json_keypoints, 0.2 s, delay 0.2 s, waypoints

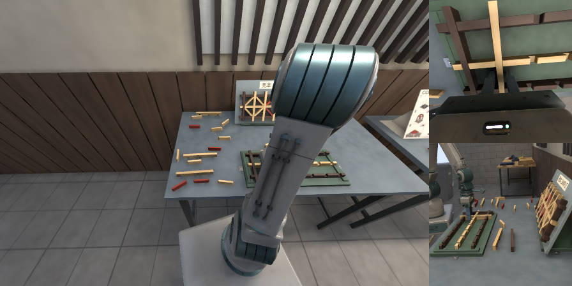R 293 -221 32, 0 0 -100, -26 -97 0, 24. Base. Camera 0 127 622, 66 -19 -73, -28 -96 0
{"arm": {"points": [293.1, -221.0, 152.5, 298.8, -199.8, 32.4, 287.4, -242.5, 32.5]}, "base": [0.0, 0.0, 0.000]}

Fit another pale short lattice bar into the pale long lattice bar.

{"arm": {"points": [293.4, -221.1, 158.4, 299.1, -199.9, 38.4, 287.2, -242.4, 38.4]}, "base": [0.1, 0.0, 0.001]}
